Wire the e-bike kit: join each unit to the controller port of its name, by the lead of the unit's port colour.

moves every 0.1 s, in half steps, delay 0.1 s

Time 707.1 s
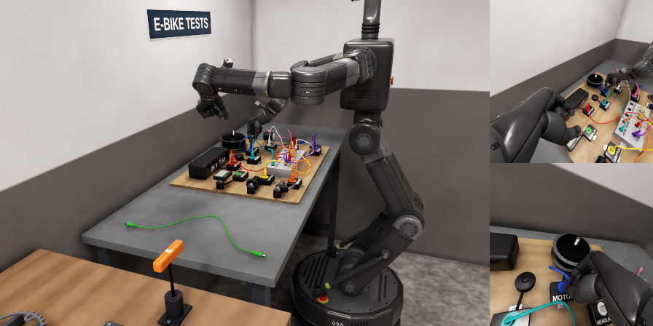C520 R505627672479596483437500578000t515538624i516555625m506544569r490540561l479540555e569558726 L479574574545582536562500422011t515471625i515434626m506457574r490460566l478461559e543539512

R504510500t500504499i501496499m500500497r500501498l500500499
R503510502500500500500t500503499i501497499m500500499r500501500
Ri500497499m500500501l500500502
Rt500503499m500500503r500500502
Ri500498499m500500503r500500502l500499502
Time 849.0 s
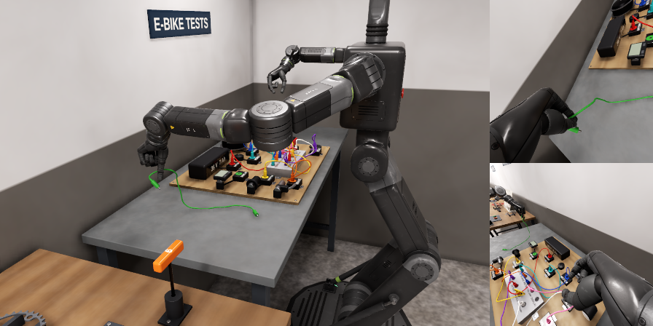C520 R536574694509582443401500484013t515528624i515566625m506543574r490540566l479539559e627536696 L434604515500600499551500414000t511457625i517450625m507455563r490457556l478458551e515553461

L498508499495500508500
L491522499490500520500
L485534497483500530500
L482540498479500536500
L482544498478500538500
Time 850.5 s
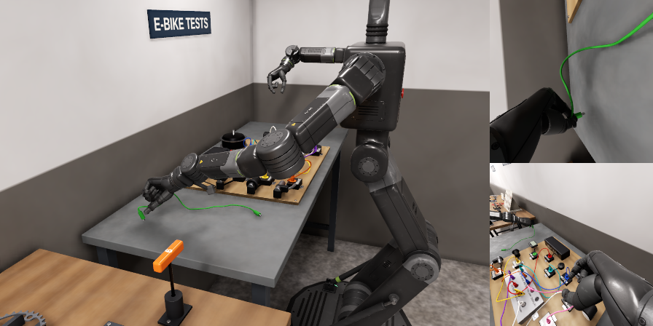C520 R537574694509582443401500484013t515528624i515566625m506543574r490540566l479539559e627536696 L421636514438569463551500414000t510457625i517451625m507455563r490457556l478458551e521574466

hold
L499498497499500502500
hold
hold
hold
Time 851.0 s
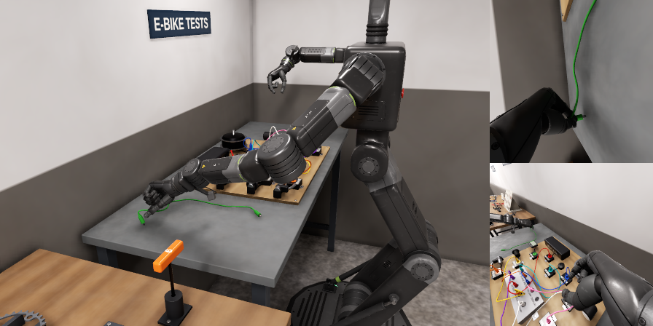C520 R537574694509582443401500484013t515528624i515566625m506543574r490540566l479539559e627536696 L421637514436567462551500414000t510457625i517451625m507455563r490457556l478458551e522576467

hold
hold
hold
hold
hold
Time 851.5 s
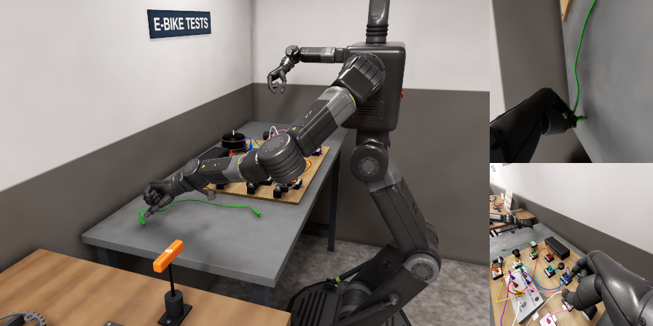C520 R537574694509582443401500484013t515528624i515566625m506543574r490540566l479539559e627536696 L421637514436567462551500414000t510457625i517451625m507455563r490457556l478458551e522576467

hold
hold
hold
hold
hold
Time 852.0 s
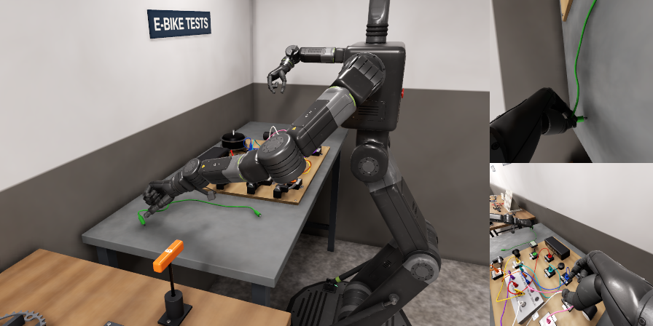C520 R537574694509582443401500484013t515528624i515566625m506543574r490540566l479539559e627536696 L421637514436567462551500414000t510457625i517451625m507455563r490457556l478458551e522576467

hold
hold
hold
hold
hold
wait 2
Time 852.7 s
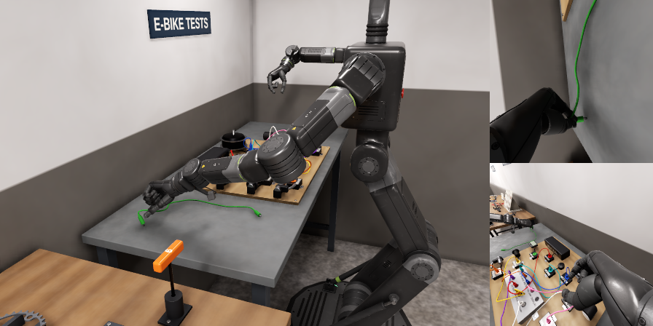C520 R537574694509582443401500484013t515528624i515566625m506543574r490540566l479539559e627536696 L421637514436567462551500414000t510457625i517451625m507455563r490457556l478458551e522576467

hold
hold
hold
hold
hold
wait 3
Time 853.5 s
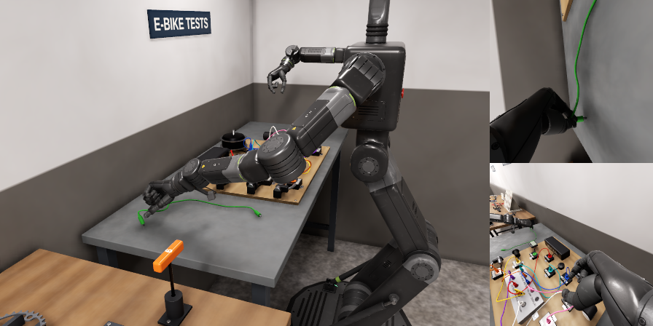C520 R537574694509582443401500484013t515528624i515566625m506543574r490540566l479539559e627536696 L421637514436567462551500414000t510457625i517451625m507455563r490457556l478458551e522576467

hold
hold
hold
hold
hold
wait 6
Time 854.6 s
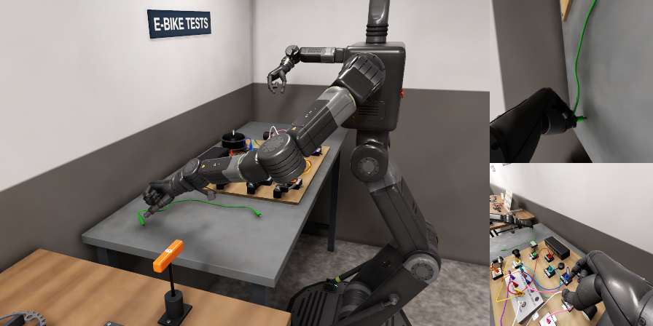C520 R537574694509582443401500484013t515528624i515566625m506543574r490540566l479539559e627536696 L421637514436567462551500414000t510457625i517451625m507455563r490457556l478458551e522576467

hold
hold
hold
hold
hold
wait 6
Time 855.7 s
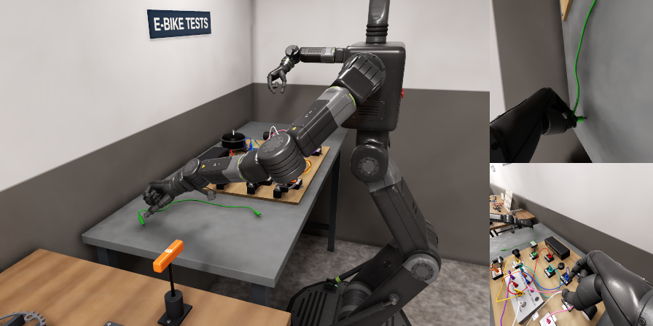C520 R537574694509582443401500484013t515528624i515566625m506543574r490540566l479539559e627536696 L421637514436567462551500414000t510457625i517451625m507455563r490457556l478458551e522576467

hold
hold
hold
hold
hold
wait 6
